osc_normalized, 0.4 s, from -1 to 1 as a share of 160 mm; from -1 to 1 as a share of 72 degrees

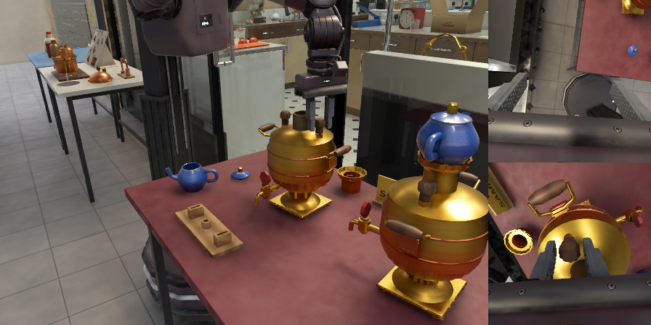R 622 -272 244, 0 0 -100, -63 -78 0, 34. L 343 261 462, 33 -28 -90, -42 -90 12, 110. Base. Camera 932 -1118 540, -48 78 -40, 86 51 -4

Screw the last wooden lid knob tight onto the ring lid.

[0.000, -0.004, -0.001, -0.004, 0.003, 0.638, 0.38, 0.000, 0.000, 0.000, 0.000, 0.000, 0.000, -1.00, 0.000, 0.000, 0.000]
